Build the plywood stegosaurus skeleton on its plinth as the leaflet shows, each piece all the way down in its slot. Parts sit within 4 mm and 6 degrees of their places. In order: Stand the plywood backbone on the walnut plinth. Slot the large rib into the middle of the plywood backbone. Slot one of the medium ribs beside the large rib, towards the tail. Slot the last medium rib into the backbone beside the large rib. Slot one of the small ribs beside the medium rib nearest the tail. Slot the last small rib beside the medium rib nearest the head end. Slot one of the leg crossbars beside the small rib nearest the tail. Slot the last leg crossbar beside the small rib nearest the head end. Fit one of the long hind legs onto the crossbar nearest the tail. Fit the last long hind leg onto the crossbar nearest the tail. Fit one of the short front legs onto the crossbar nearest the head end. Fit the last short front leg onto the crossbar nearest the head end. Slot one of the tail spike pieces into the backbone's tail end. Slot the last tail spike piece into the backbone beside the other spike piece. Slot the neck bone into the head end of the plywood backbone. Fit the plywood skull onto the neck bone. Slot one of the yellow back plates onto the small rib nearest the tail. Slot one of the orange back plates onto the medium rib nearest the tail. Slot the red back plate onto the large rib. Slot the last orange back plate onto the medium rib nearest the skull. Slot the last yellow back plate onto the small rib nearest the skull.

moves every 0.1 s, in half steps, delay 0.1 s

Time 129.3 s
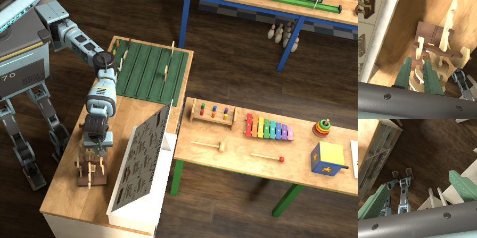C554 R330799414501600499421500439110e259741446 L451839449501600500400501491022e452788528

L544502594500506502500
L547504601502506502500
L547506603502506502500e549500597
L545504600
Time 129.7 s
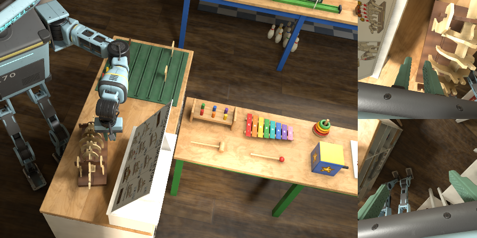C554 R330799415501600499421500439110e259741446 L461839470500600500400500495022e465789550

L545504600500504500500
L545506602502506500500
L547504601502506500500
L547504601502506500500
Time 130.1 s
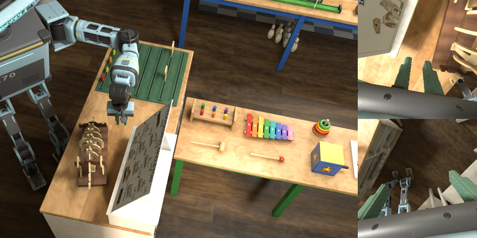C554 R330799415501600499421500439110e259741446 L471840492500600500400500498022e471790572

L545506600502506502500e505500598
L545508600e499498595
L545508600500504500500
L545508600500506500500
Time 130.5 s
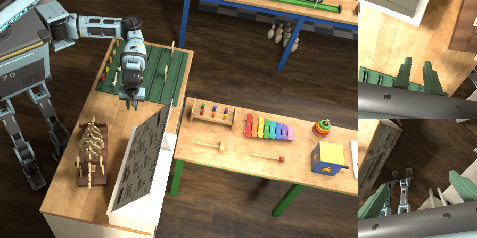C554 R330799415501600499421500439110e259741446 L481842514500600500400500502022e471791593

L547506599500506500500
L547510599502504500500
L545510600502504500500
L545510600502506500500
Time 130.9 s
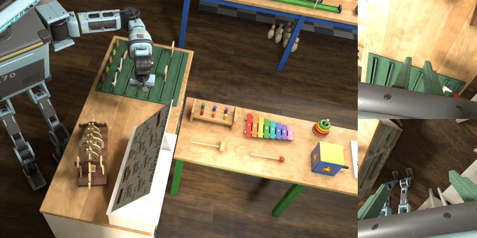C554 R330799415501600499421500439110e259741446 L491844536500600500400500506022e467792612

L545510598500506500500
L545510598500504500500
L545510600500504500500
L547510601500506500500
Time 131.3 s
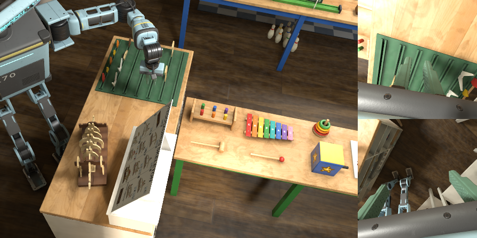C554 R330799415501600499421500439110e259741446 L501846559500600500401500510022e460792626

L547510599502506500500
L545510598502504500500
L544510596500504500500
L541510589500504500500
